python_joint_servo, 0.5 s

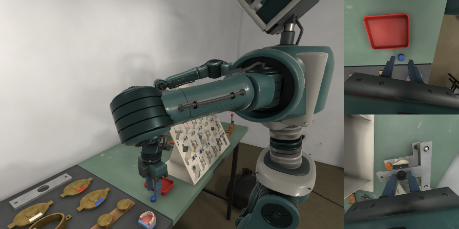R joints 90 6 -108 56 -80 76 -66, 564 -39 134, -1 -1 -100, 90 43 -1, 30. L joints 88 70 -124 119 -109 61 -50, 333 314 45, -1 0 -100, -97 26 1, 35. Torso joints 487. Base. Camera -37 729 510, 54 -78 -32, -82 -57 -1
right.servo_j([1.569, 0.106, -1.881, 0.985, -1.400, 1.328, -1.159])
right.gripper.move(0.030)
left.servo_j([1.543, 1.215, -2.158, 2.082, -1.899, 1.060, -0.877])
left.gripper.move(0.035)
torso.move(0.487)
base.move(0.000, 0.000, 0.000)

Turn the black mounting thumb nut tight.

right.servo_j([1.552, 0.109, -1.860, 0.981, -1.422, 1.332, -1.958])
left.servo_j([1.516, 1.219, -2.129, 2.080, -1.904, 1.068, -0.880])
torso.move(0.488)
